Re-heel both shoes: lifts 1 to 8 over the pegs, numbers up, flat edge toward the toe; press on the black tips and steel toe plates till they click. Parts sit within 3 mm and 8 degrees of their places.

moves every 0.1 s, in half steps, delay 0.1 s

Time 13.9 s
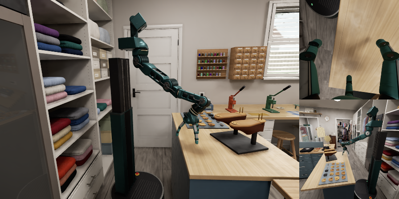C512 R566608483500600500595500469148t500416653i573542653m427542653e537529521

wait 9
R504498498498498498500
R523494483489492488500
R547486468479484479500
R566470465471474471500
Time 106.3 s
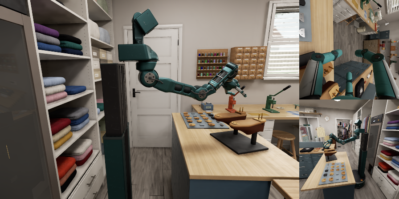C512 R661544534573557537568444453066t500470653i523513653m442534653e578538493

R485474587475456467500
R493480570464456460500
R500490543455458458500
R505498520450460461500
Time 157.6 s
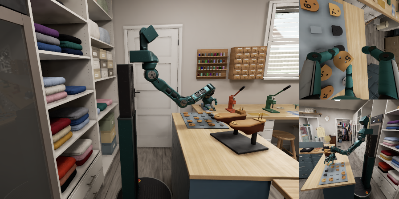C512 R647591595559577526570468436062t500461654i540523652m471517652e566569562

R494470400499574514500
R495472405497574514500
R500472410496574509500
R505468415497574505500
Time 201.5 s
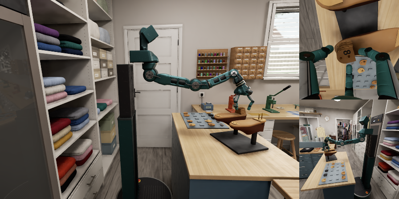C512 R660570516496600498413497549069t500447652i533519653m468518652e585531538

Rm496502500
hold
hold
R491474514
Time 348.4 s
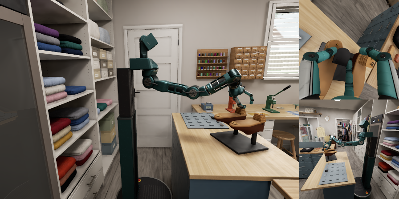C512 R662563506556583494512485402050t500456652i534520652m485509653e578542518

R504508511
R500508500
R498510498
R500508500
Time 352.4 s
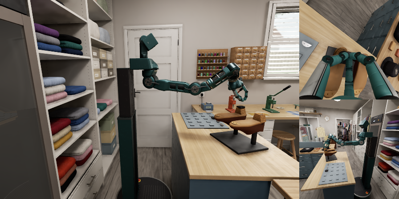C512 R664555516549586488502485401002t500490653i508505653m493504652e583536525

R500532500
R500542500
R500540500
R500532500
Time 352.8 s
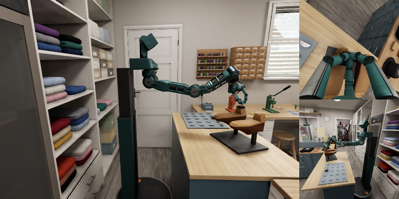C512 R664561516549586488502485401001t500491653i508505653m493504652e582540525

R500522500
R500520500
R500526500502500502500
R500530500501500504500t500501500m499500501
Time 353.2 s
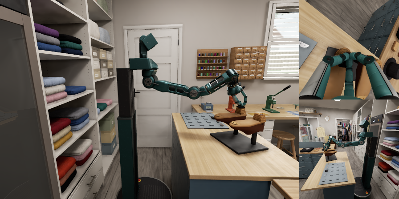C512 R664564516550586488502485401000t500492652i508505653m493504652e581544526

R502536498
R502542498m498501502
R502548498m497502503
R502550498t500499501
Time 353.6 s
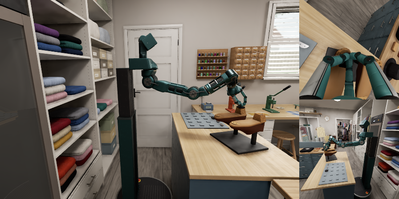C512 R664565517552585488502485401000t500492652i508505653m494504652e581545526

Rm495503504
Rt500498502
hold
R503544496
R503520496
R503490496
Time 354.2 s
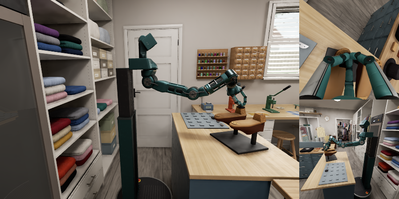C512 R664564517552584488502485401000t500493652i509505653m494504652e581545526

R502458498
R500436498t500501499m499500499
R496448501
Rm503498498
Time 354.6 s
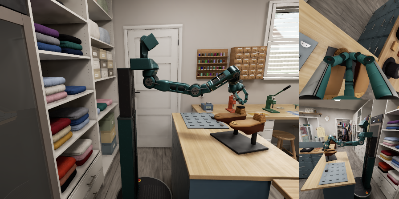C512 R664558516548587488503485401003t500491654i508505653m490506655e582537525

hold
hold
hold
hold
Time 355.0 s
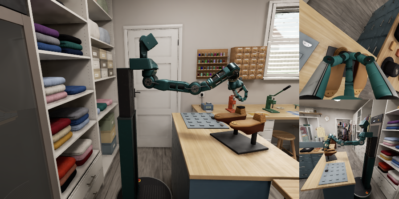C512 R664555516548587488503485401001t500491653i508505653m492505653e583535525

R498514500
R498532500
R500542500
R502542500
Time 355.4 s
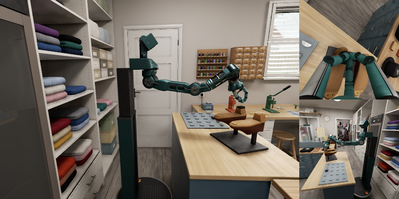C512 R664558516549587488503485401001t500491653i508505653m492505653e582538525

R500532500
R498522500
R498518500m500500499
R500524500
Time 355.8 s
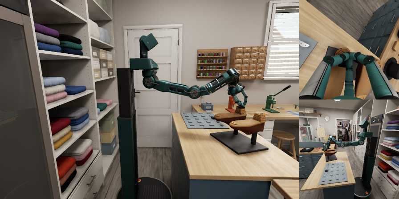C512 R664564516549586488503485401001t500491653i508505653m493504653e581543525

R500530500t500501499
R500538500t500500499
R500544498t500499500m499500501
R500550498t500497502m499501503
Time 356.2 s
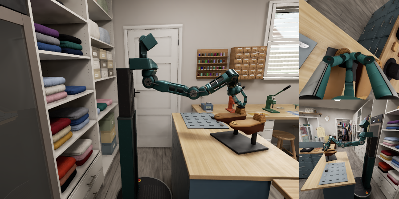C512 R664565516551585488502485401000t500493651i508505653m493504651e581544526

R500556498t500496503m500500502
R500562498
R500564498
hold
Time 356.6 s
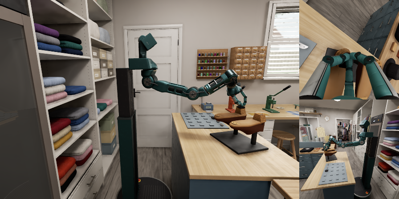C512 R664565517553584488502484401000t500493651i509505653m494504651e581546526

Rt500497502m498501502
Rm497502503
R500560498m496502504
R500540498
R500518498
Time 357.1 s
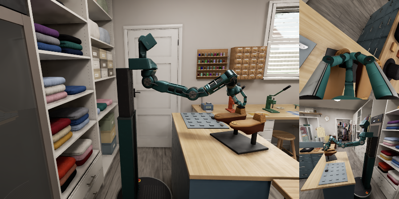C512 R664565517553584488502485401000t500493651i509505653m494503651e581546526

R502496498t500497502m494503504
R500474498
R500452498m498501500
R498444500
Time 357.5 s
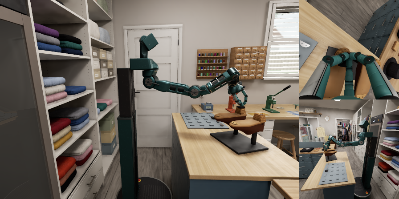C512 R664561516549587488503485401004t500490653i508505653m490506655e582542525

R496462501m503498498
hold
R502500500
hold
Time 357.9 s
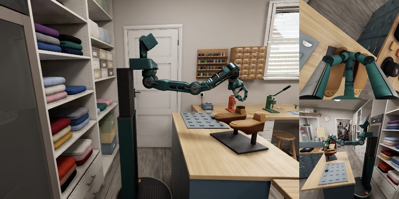C512 R663555516549587488503485401002t500490653i508505653m492505653e583536525

Rt500490500i508505500m492505500
Rt500490498
Rt500488499i508505499
Rt500484501i508505499m492505500
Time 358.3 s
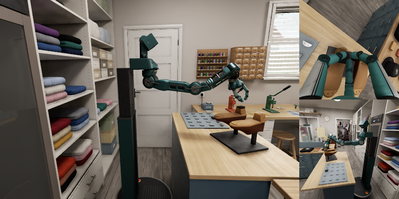C512 R664555516549587488503485401017t500482652i514508653m486508653e583535525

Rt500480502i509505500m492504500
Rt500480501i511506500
Rt500480500i512507501
Rt500482499i512507501
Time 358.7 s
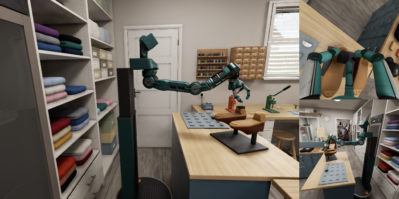C512 R664555516549587488503485401045t500460654i524514652m479512653e583536525

Ri513507501
Ri511506500
hold
hold
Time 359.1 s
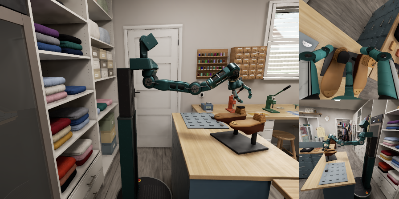C512 R664555516549587488503485401066t500445653i537522653m478513653e583536525

R496516530498506498500
R489532561498514498500
R484548587496524497500
R484554597497530495500
